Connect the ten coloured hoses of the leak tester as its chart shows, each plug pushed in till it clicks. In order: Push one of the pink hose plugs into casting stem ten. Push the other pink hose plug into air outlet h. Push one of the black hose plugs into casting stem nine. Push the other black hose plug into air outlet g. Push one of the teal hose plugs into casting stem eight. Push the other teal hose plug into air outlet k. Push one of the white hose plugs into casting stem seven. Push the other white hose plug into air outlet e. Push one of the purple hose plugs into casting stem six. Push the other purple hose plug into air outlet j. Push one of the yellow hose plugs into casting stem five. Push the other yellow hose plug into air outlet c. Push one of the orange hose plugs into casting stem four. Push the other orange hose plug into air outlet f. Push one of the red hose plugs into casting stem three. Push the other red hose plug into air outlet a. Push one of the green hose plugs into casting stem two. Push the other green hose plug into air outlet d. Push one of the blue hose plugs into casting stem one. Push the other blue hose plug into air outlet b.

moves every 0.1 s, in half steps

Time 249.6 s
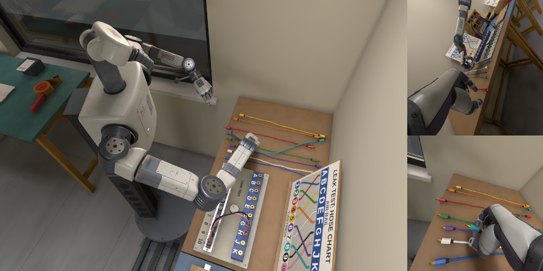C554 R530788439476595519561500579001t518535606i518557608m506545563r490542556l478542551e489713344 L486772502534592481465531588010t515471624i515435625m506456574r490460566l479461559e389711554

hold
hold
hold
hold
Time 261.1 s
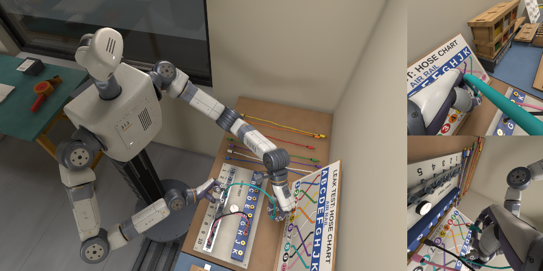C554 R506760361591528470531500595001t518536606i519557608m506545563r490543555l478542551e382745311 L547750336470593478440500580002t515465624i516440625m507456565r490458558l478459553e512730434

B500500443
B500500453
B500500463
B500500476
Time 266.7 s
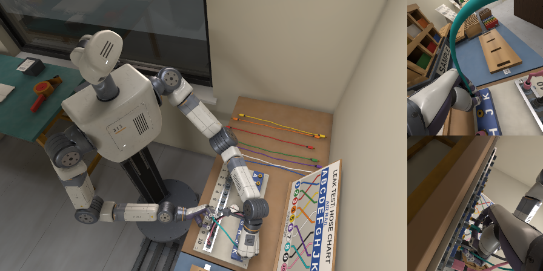C554 R492790340574524437566495575001t517536606i519558608m506545563r490543555l478542551e361764352 L515783313483599502513500599000t515464624i517450625m506457574r490460566l479460559e505737413

R500510494500500503500 Lt504471487i505527485m501500497r500500497l500500497
Lt506461478i508535476m501500497
Lt506463479m500500497r500500497
R501502498500500500500 Lm500500497r500500497l501499498
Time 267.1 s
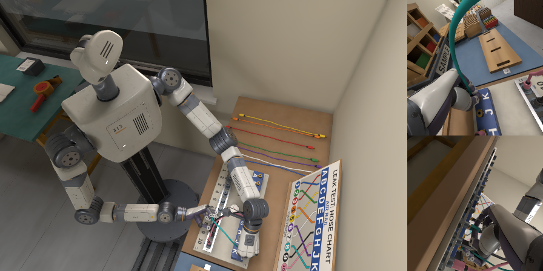C554 R492790340574524437566495575001t518536606i519558608m506545563r490543555l478542551e361764351 L515784313483599503513500599000t511459623i518454624m506457571r490460563l479460557e505738413

Lm500500497r500500497l501499498
Li506527480m500500497r500500497l501499498
Lt510480489i504515489m500500497r500500497l500500498
Lm500500497l500500498
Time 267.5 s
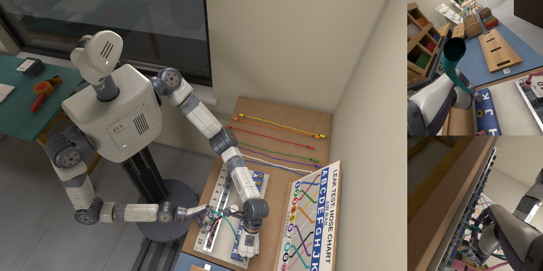C554 R492790340574524437566495575001t518536606i519557608m506545563r490543555l478542551e361764351 L515784313483598503513500599000t510445616i520468616m506456568r490460560l479459554e505738413

Lt509483491i503514490m500500497r500499497l500500498
Lt508490496i502509494m500500497l500499498
Lt507498501i501503499
Lt506500502i500501500m500500497r499499499l500499499
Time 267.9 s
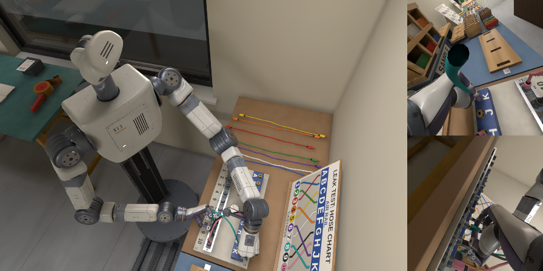C554 R492790340574524437566495575001t518536606i519557608m506545563r490543555l478542551e361764351 L515784313483598503513500599000t509446618i520465619m506455565r490459557l479459551e505737413

Lt507497500i501503498m500499497
Lt507494498i501506496m500499498r500498499
Li501506496
hold
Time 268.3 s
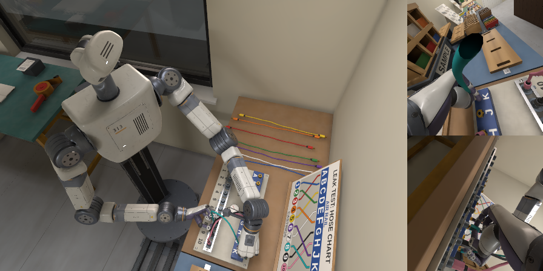C554 R492790340574524437566495575001t518536606i519557608m506545563r490543555l478542551e361764351 L515784313483598503513500599000t509448619i520465619m506454562r490458556l478458551e505737413

Lt508491497i501506497
Lt508493498i501504498
hold
Li501506497
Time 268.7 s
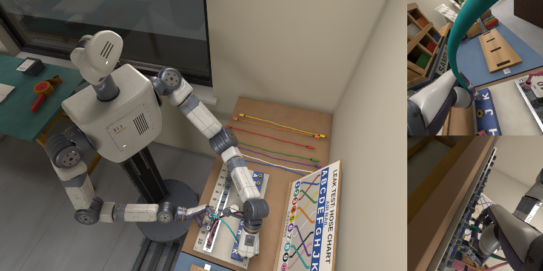C554 R492790340574524437566495575001t518536606i519557608m506545563r490543555l478542551e361764351 L515784313483598503513500599000t509448619i519464619m506454562r490457556l478458551e505737413

hold
hold
hold
R501494498 L503486500
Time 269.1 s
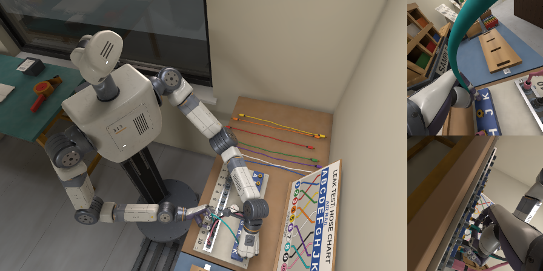C554 R492790340574524437566495575001t518536606i519557608m506545563r490543555l478542551e361764351 L515784313483598503513500599000t509448619i519463620m506454562r490457556l478458551e505737413

R501484498 L504468498
R501468498 L508446497499496502500
R501454498 L512436495500490503500
R500450500500498500500 L521432494499480507500
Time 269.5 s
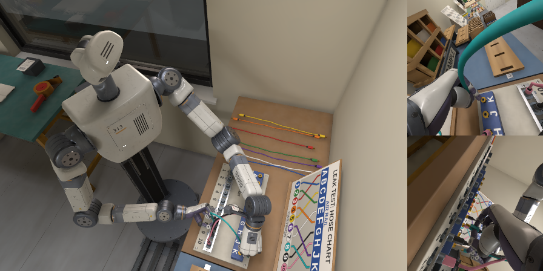C554 R493783340574524437566495575001t519536606i519557608m506545563r490543555l478542551e360763348 L517773312482598502509500600000t509448619i519463620m506454562r490457556l478458551e507735413

R499448502500496500500 L528438493499472510500
R500446500500492503500 L534444492497466513500
R500446503499486504500 L532448491497464513500
R502444501498484506500 L531450495497464513500
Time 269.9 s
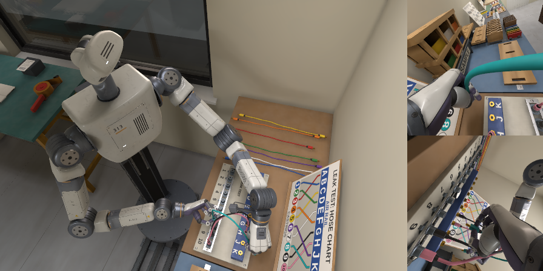C554 R493774340577525441562496579001t519536606i519557608m506545563r490543555l478542551e360759337 L522763310475597496489502599000t509448619i519463620m506454562r490457556l478458551e509733413

R500446503498482506500 L527452497499466513500
R500450503499484504500 L524452500499466513500
R500456503499484504500 L521456500498466511500
R500462503499488504500 L518462500498470509500
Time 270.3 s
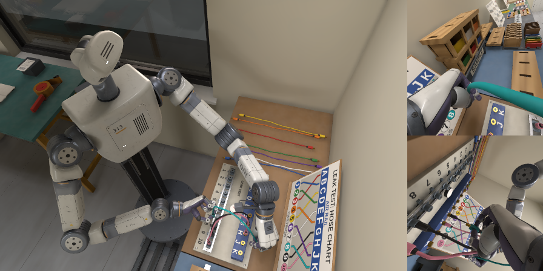C554 R493764341582527450552500585001t519536606i519557608m506545563r490543555l478542551e363749321 L527753310468594487463501593000t509448619i519463620m506454562r490457556l478458551e511732414

R500466500497490503500 L513470501499478507500
R499480502499494502500 L508482499499488504500
L503492500
L500500500500498500500
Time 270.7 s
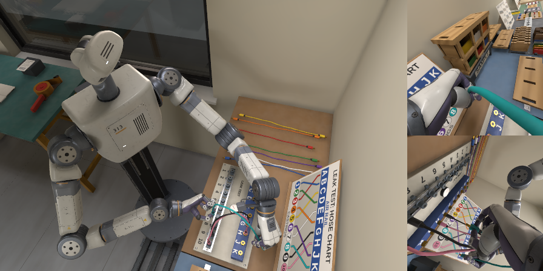C554 R493760341584527453549501587001t519536606i519557608m506545563r490543555l478542551e364744315 L528750309466593484456500590000t509448619i519463620m506454562r490457556l478458551e511732414

hold
hold
L500500500
hold
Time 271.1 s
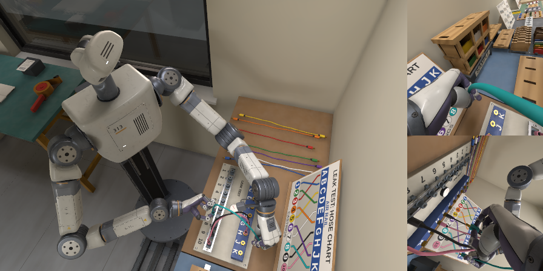C554 R493760341584527453549501587001t519536606i519557608m506545563r490543555l478542551e364744315 L528750310467593484456500590000t509448619i519463620m506454562r490457556l478458551e511732414

hold
hold
R500502500
hold
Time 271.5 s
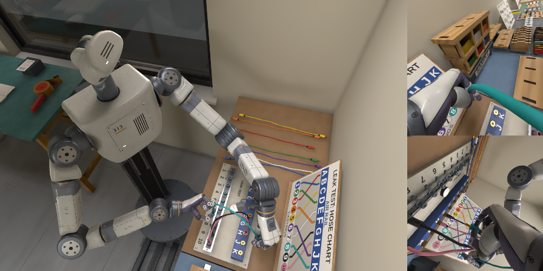C554 R493760341584527453549501587001t519536606i519557608m506545563r490543555l478542551e364744315 L528750310467593484456500590000t509448619i519463620m506454562r490457556l478458551e511732414

hold
hold
hold
hold
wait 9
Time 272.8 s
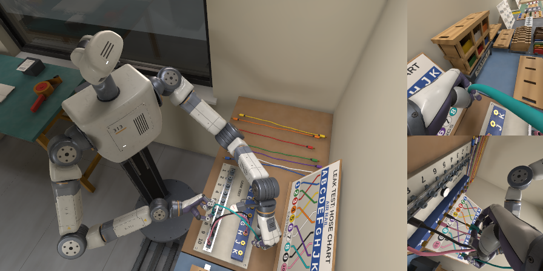C554 R493760341584527453549501587001t519536606i519557608m506545563r490543555l478542551e364744315 L528750310467593484456500590000t509448619i519464620m506454562r490457556l478458551e511732414

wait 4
B500500501
B500500507
B500500517
B500500530
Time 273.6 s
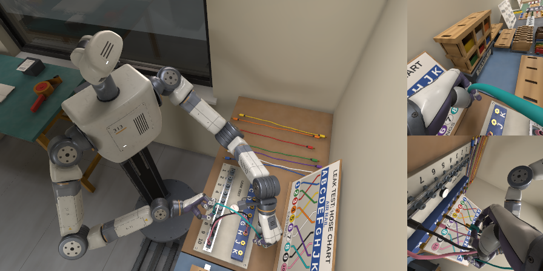C554 R494760343585527454547501588001t519536606i519557608m506545563r490543555l478542551e367744314 L530750312467593483454500589000t509448619i519464620m506454562r490457556l478458551e511732416

B500500542
R502498501 B500500553
B500500562
B500500570
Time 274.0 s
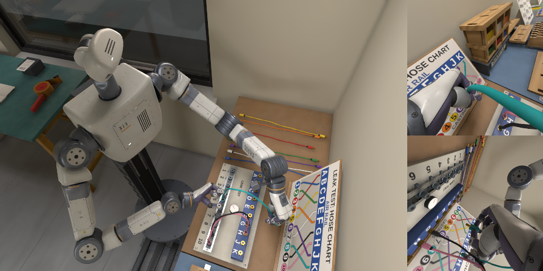C554 R505760358590527467534501594001t519536606i519557608m506545563r490543555l478542551e383744311 L545750332470593478442500581000t509448619i519464620m506454562r490457556l478458551e511732433

B500500575
R500500500 B500500580
B500500581
B500500581
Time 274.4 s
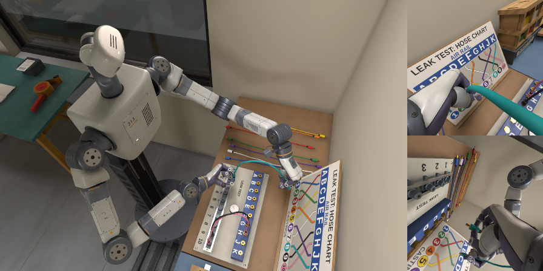C554 R517760383595527488512501599001t519536606i519557608m506545563r490543555l478542551e408744310 L562750367475593472425500566000t509448619i519464620m506454562r490457556l478458551e506732458

B500500580
B500500577
B500500571
B500500563
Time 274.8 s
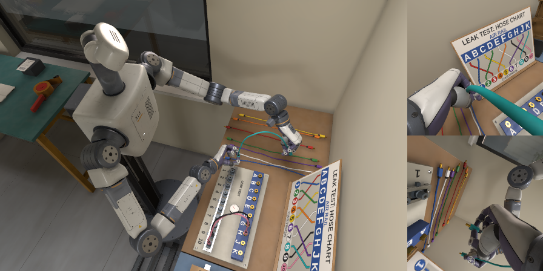C554 R523760410596527509490501600001t519536606i519557608m506545563r490543555l478542551e433744315 L570750405482593467412500548000t509448619i519464620m506454562r490457556l478458551e496732480

B500500554
B500500545
B500500533
B500500522
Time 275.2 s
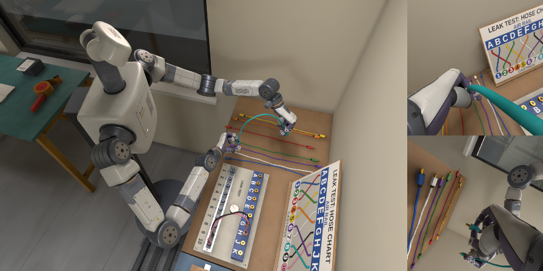C554 R524760427594527522477501597001t519536606i519557608m506545563r490543555l478542551e447744321 L571750428487593465407500536000t509448619i519464620m506454562r490457556l478458551e488732493

hold
hold
hold
hold
